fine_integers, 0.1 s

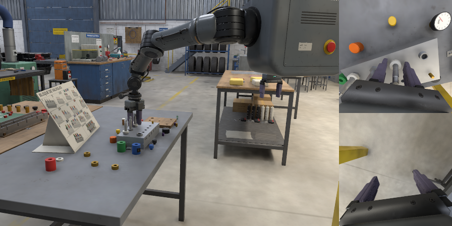R 518 -289 205, 0 0 -100, 0 100 0, 94. L 583 460 75, 0 0 -100, 50 -86 0, 44. Base. Camera -891 730 485, 93 -29 -23, -29 -96 2
51820,-28908,20526,-13,-31412,3,9400,58269,45965,7463,-30306,-8174,29,4399,0,0,0

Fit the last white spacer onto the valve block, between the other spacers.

51812,-28930,20531,-13,-31416,1,9400,58268,45967,8263,-30316,-8186,11,4399,-1,-3,1
